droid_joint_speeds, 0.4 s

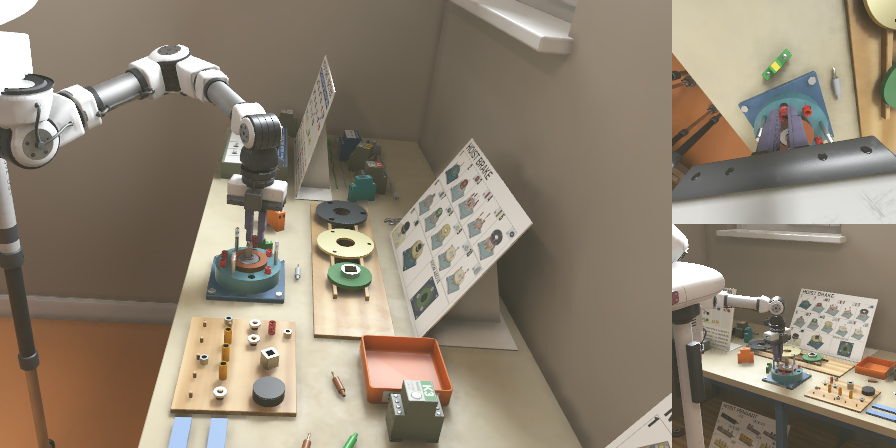R joints -50 105 91 112 76 84 40, 694 -57 79, 0 0 -100, 98 -20 0, 12. Torso joints 608. Base. Camera 692 -1167 684, 13 88 -45, 99 -9 11

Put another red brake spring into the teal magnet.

[0.01, -0.01, 0.02, -0.01, -0.01, 0.00, -0.01, 0.92, 0.000, 0.000, 0.000, 0.000]
